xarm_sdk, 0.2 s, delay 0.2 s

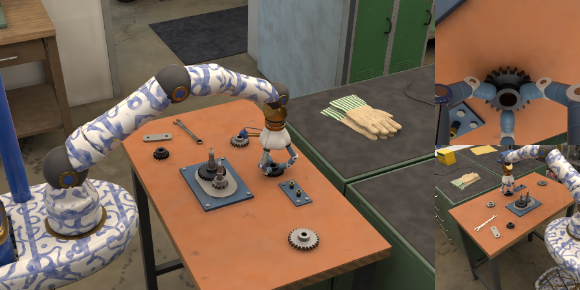R 654 18 14, 1 0 -100, 88 48 0, 33, tips 0 -24 133, 21 13 132, -21 12 132. Base. Camera -28 -1233 1078, 31 76 -57, 92 -39 -2
arm.set_servo_cartesian([654.3, 18.2, 14.4, 179.8, 0.3, 118.7])
arm.set_gripper_position(194)
arm.move_thumb(0.0, -23.8, 132.8)
arm.move_index(21.3, 12.5, 132.4)
arm.move_middle(-21.0, 12.1, 132.4)
base.move(0.0, 0.0, 0.0)

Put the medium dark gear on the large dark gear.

arm.set_servo_cartesian([654.5, 18.4, 14.3, 179.8, 0.3, 118.7])
arm.set_gripper_position(112)
arm.move_thumb(0.0, -18.7, 129.8)
arm.move_index(13.1, 7.4, 128.2)
arm.move_middle(-11.6, 6.8, 128.3)
